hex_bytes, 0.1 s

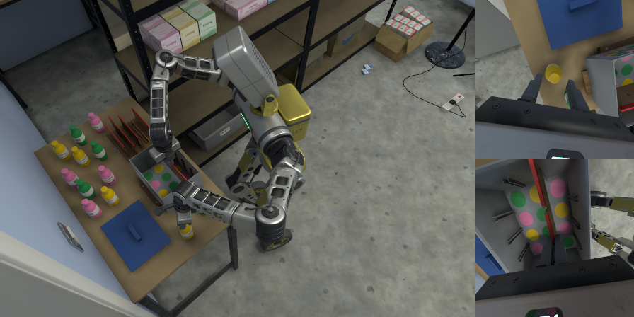R -297 1160 702, 0 100 0, 75 0 66, 3. L -223 1136 446, -20 98 -4, -20 0 98, 48. Base. Camera 1295, -1 85 53, 100 2 0

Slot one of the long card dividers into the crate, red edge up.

8018038A1800800800FFF8008008008008008008FC800800800
